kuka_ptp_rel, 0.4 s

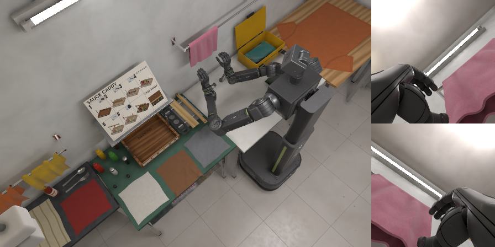R joints 48 -2 -69 65 -117 -76 126, 577 99 380, 87 12 47, -46 -7 88, 39, tips 13 13 104, 18 65 105, 4 65 105, -10 65 102, -23 67 92. L joints 38 51 -58 93 -107 -79 144, 571 274 381, 88 0 47, 47 0 -88, 40, tips 13 -13 104, 18 -66 106, 3 -66 106, -10 -66 102, -23 -67 91. Torso joints 780. Base. Camera -372 987 1821, 43 -24 -87, -64 -76 -10

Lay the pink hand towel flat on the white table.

R: PTP_REL {A1 5.26, A2 -4.49, A3 -2.95, A4 -12.79, A5 1.56, A6 -3.84, A7 9.96}
R: GRIP(39.4)
L: PTP_REL {A1 -2.55, A2 -2.51, A3 6.41, A4 -3.88, A5 -4.50, A6 1.99, A7 4.47}
L: GRIP(39.7)
